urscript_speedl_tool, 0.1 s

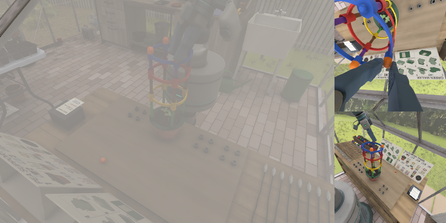R 43 266 562, -43 87 -26, 50 -2 -87, 19. Base. Camera 1533, 3 66 75, 100 -4 0

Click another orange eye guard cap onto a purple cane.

speedl(in_tool([0.001, 0.003, 0.002, 0.00, 0.00, 0.00]), a=5)
rq_move(161)
set_base([0.000, 0.000, 0.00])
